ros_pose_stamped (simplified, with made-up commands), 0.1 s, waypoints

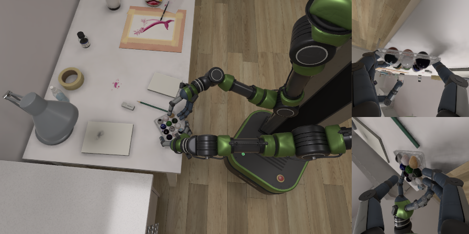R 375 -519 54, 79 -9 -61, -51 48 -72, 50, tips 0 -34 146, 12 32 146, -12 33 147. L 446 -483 24, -34 -61 -72, 90 -43 -6, 108, tips 0 55 146, 12 -63 145, -12 -77 145. Camera 709 -269 982, -32 -24 -92, -59 81 -1
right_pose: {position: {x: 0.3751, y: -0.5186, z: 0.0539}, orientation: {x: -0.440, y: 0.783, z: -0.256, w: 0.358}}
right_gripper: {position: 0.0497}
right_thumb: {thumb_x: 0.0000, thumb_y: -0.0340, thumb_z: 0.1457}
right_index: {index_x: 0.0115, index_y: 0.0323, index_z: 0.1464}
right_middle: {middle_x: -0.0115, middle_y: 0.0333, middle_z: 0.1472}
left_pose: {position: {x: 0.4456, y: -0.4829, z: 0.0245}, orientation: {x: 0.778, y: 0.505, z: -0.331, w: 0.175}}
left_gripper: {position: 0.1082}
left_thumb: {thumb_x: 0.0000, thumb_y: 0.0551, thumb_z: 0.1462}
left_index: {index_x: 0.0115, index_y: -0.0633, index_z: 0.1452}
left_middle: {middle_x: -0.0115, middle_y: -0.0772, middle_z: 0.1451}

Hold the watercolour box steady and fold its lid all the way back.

right_pose: {position: {x: 0.3744, y: -0.5258, z: 0.0525}, orientation: {x: -0.383, y: 0.789, z: -0.185, w: 0.444}}
right_thumb: {thumb_x: 0.0000, thumb_y: -0.0345, thumb_z: 0.1449}
right_index: {index_x: 0.0115, index_y: 0.0326, index_z: 0.1462}
right_middle: {middle_x: -0.0115, middle_y: 0.0328, middle_z: 0.1461}
left_pose: {position: {x: 0.4430, y: -0.4829, z: 0.0228}, orientation: {x: 0.778, y: 0.503, z: -0.336, w: 0.170}}
left_gripper: {position: 0.0964}
left_thumb: {thumb_x: 0.0000, thumb_y: 0.0561, thumb_z: 0.1442}
left_index: {index_x: 0.0115, index_y: -0.0524, index_z: 0.1468}
left_middle: {middle_x: -0.0115, middle_y: -0.0773, middle_z: 0.1450}
